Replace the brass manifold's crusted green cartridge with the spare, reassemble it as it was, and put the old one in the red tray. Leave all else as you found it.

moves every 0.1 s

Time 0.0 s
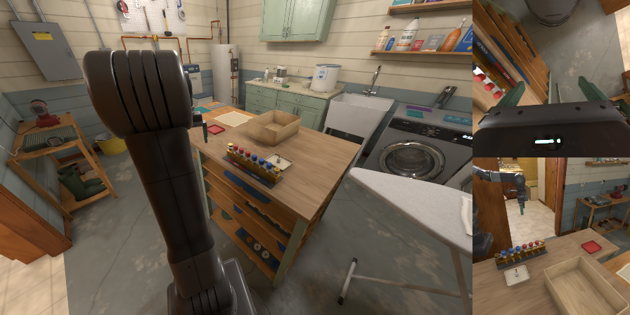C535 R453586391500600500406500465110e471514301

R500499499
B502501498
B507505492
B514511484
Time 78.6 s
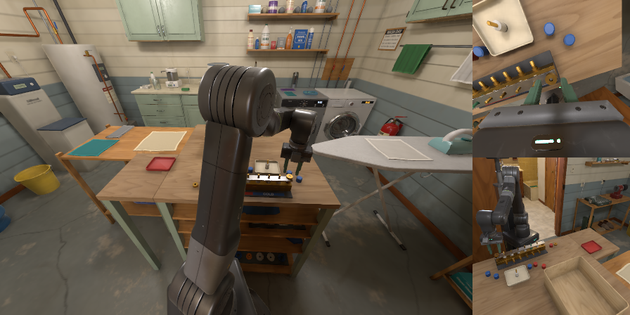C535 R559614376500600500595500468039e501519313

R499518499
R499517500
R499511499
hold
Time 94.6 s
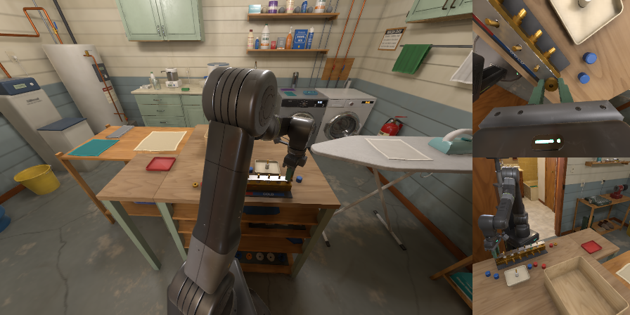C535 R558620376500600500553500585026e502520315

R499498499500442500500
R499498499500442500500
R499498500500442500500
R499498500500442500500
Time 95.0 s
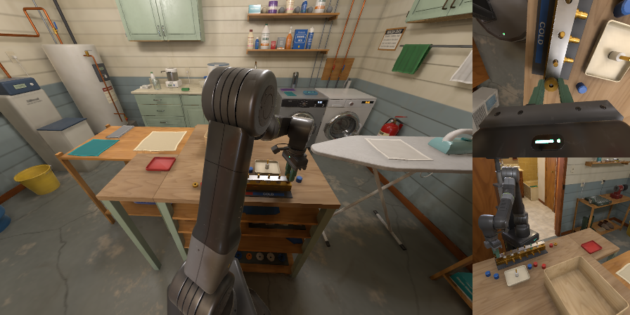C535 R558620376501600500467500594026e501520315

R499498500500441500500
R499498500500441501500
R499497500500442500500
R499497500500442500500
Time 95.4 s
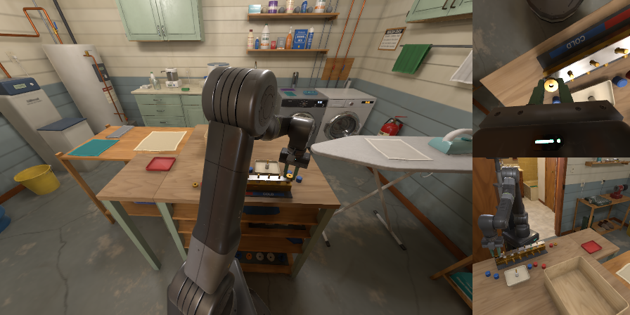C535 R558620376500600500406500533026e501520315

R499497500500441500500
R499497500500441500500
R499497500500442500500
R499497500500442500500
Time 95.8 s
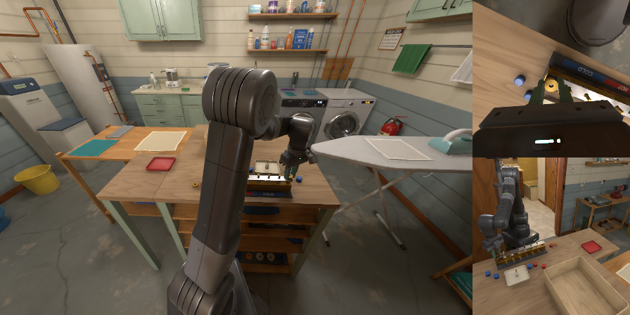C535 R558620376500600500410500456026e501520315

R498497500500441500500
R498496500500441500500
R498496500500442501500
R498496500500442501500
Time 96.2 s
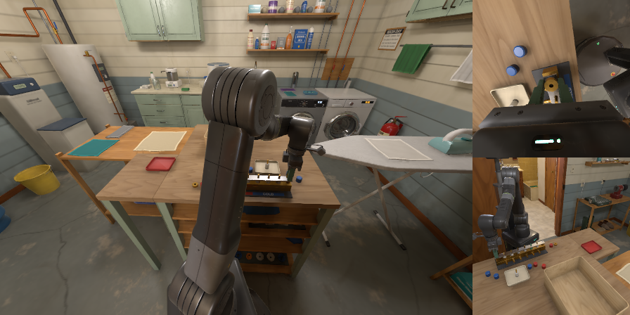C535 R558620376500600500489500401026e501520315

R498496500500442500500
R498496500500441500500
R498496500500443501500
R498496499500462501500
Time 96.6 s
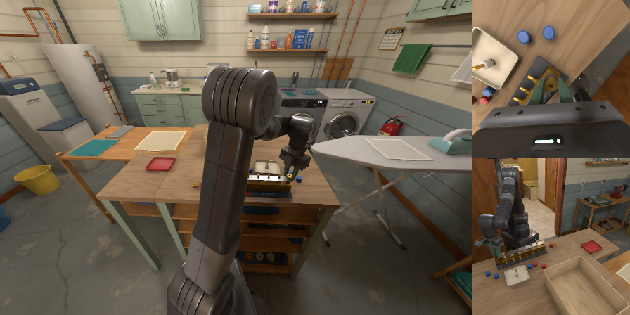C535 R558620376500600500567500426026e501520315

R498496499500485500500
hold
hold
R499499499500500500500
hold
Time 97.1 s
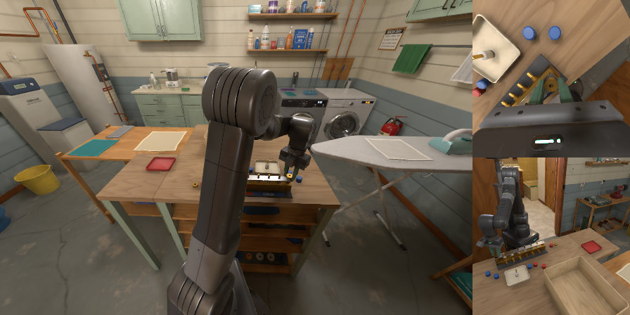C535 R559620376501600500572500431026e501520315

hold
hold
R499499499500500500500
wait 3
R499499499500500500510
R499499499500500500509
hold
hold
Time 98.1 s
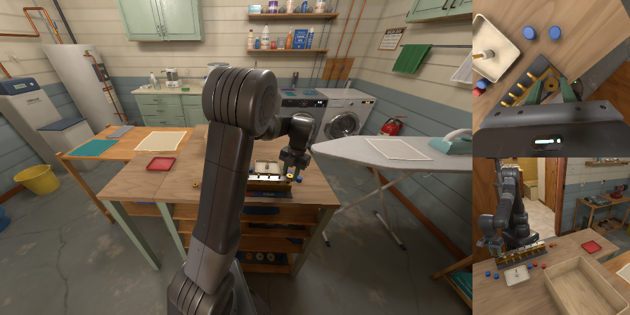C535 R559620376500600500572500431036e502520315

R500500500500503500500
R499500500500524500500
R498499499500546500500
R498498499500556500500
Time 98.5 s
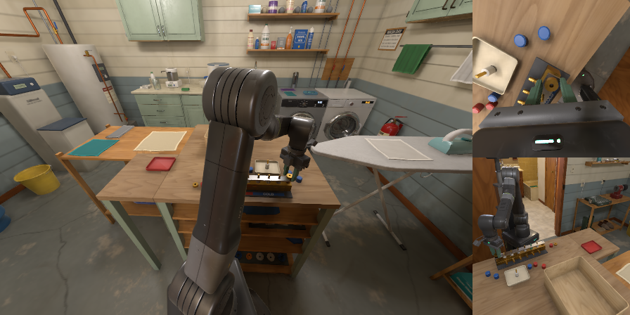C535 R558620376500600500543500410035e502520315

R499499499500558500500
R500500499500558500500
R500500499500559500500
R499499500500559500500
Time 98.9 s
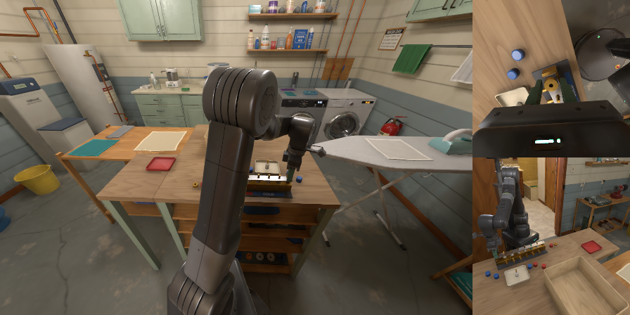C535 R559620376500600500456500410035e502520315

R499499500500558500500
R499499499500558499500
R499499499500558499500
R499499499500558500500
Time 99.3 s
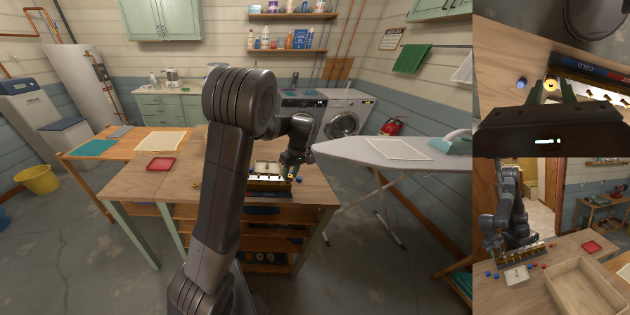C535 R558620376501600500406500467035e501520315

R500500499500559500500
R500500500500559500500
R499499500500558500500
R499499499500558500500
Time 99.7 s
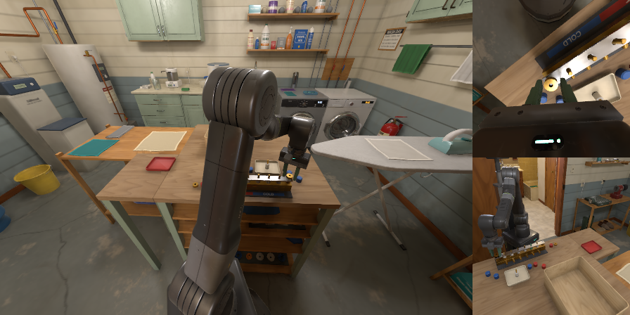C535 R559620376500600500422500563035e502520315

R499499499500558500500
R499499499500558500500
R499499499500558500500
R499499499500559499500
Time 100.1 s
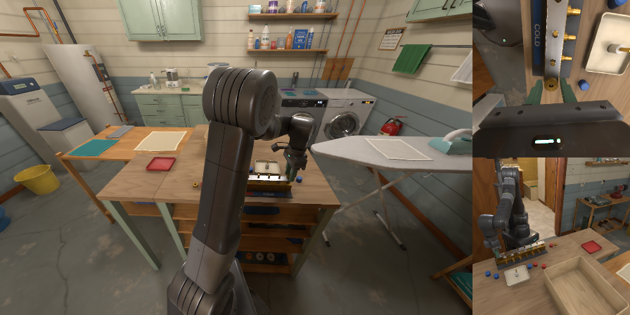C535 R558620376500600499500501600035e502520315

R499500500500559499500
R499500500501558500500
R500499499501555500465
R500499499500536500500
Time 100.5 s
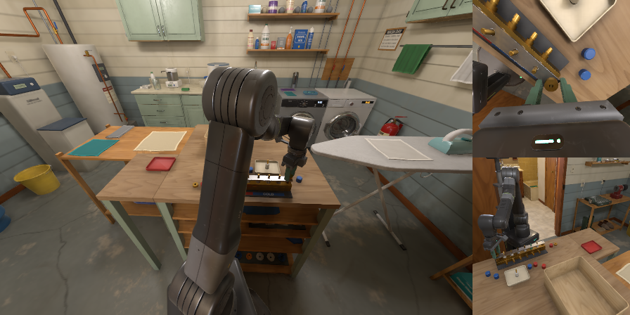C535 R558620376500600500577500564035e502520315

R499499499500513500500
hold
R499499499500497500500
R499499499500477500500
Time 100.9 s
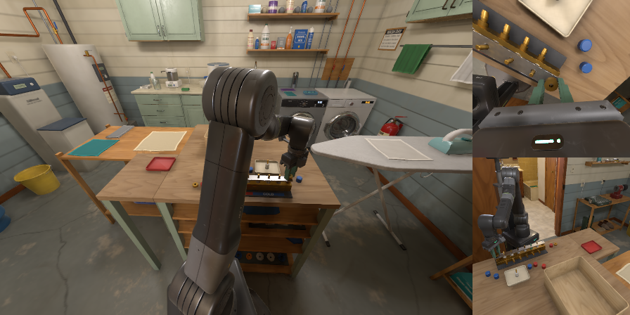C535 R558620376500600500583500556027e502520315

R499499499500455500500
R499499499500444500500
R499499500500442500500
R499499500500442500500
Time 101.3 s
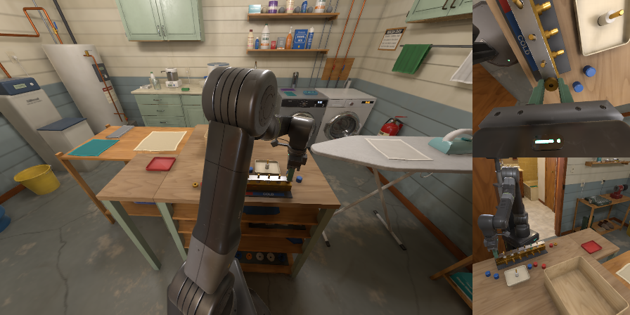C535 R558620376500600500520500598027e502520315

R499498500500441500500
R499498500500441500500
R499498500500442500500
R499498500500442500500
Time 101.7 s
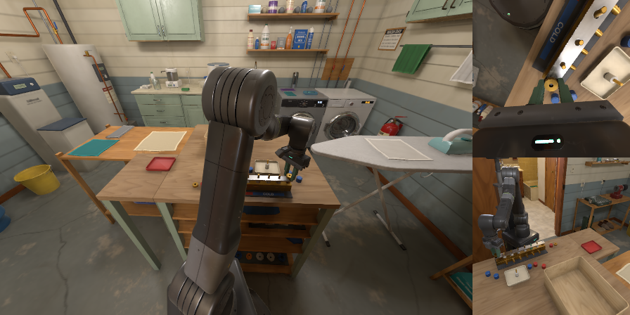C535 R558619376500600500436500577027e501520315

R499498500500441500500
R499498500500441500500
R499498500500442500500
R499497500500442500500
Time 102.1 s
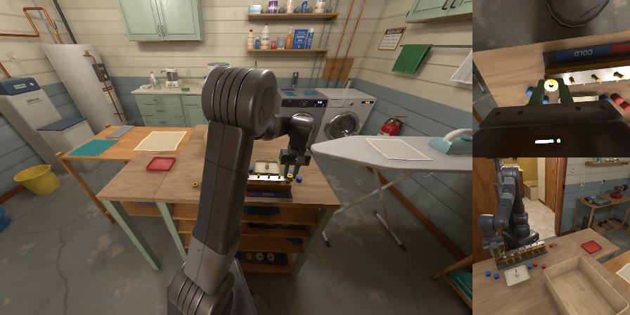C535 R558619376500600500400500508027e501520315

R499497500500442500500
R499497500500442500500
R499497500500441500500
R499497500500441500500
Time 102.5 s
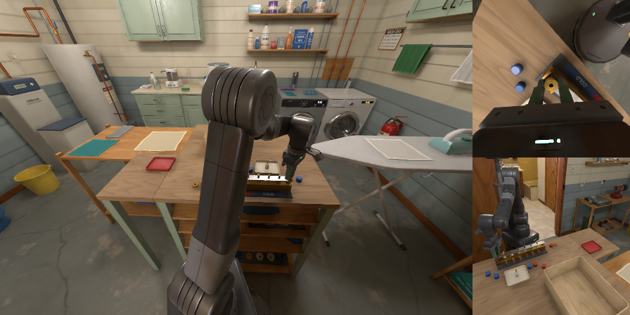C535 R558619376500600500440500420027e501520315

R499497500500442500500
R499497500500442500500
R499496500500441500500
R499496500500441500500
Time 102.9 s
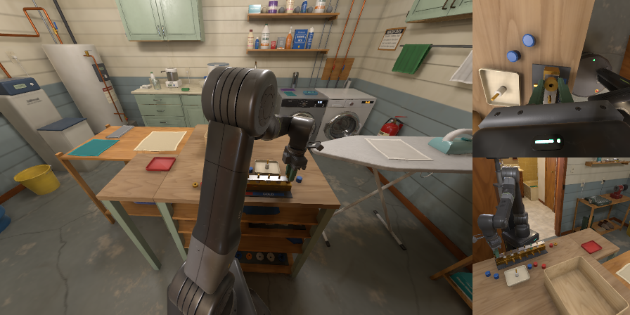C535 R558619376500600500525500403027e501520315

R499496500500445500500
R499496499500464500500
hold
hold
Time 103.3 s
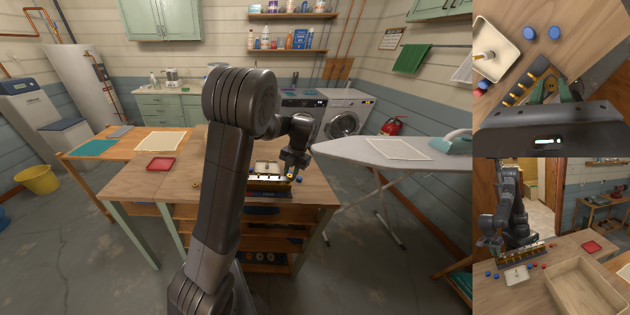C535 R558619376500600500571500430027e501520315

hold
R499499499
hold
hold
hold
R499499499500500500510
R499499499500500500508
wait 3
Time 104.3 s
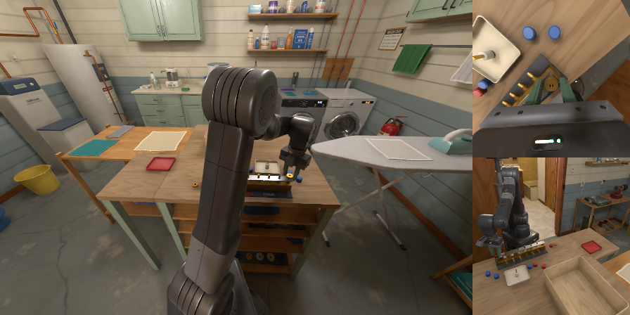C535 R559619376500600500571500430035e502520315

hold
R499500499500507500500
R499500500500529500500
R499499500500549500500
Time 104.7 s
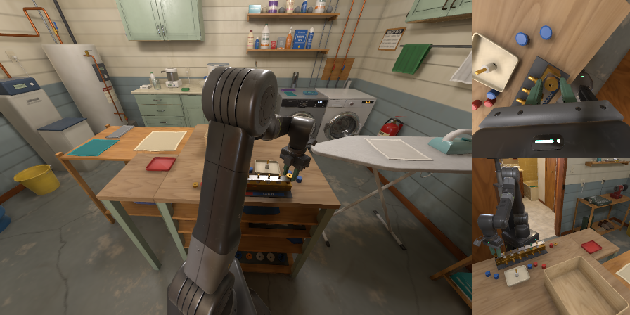C535 R558619376500600500556500417035e502520315

R499499500500557500500
R499499499500559500500
R499500499499559500500
R500500499499558500500
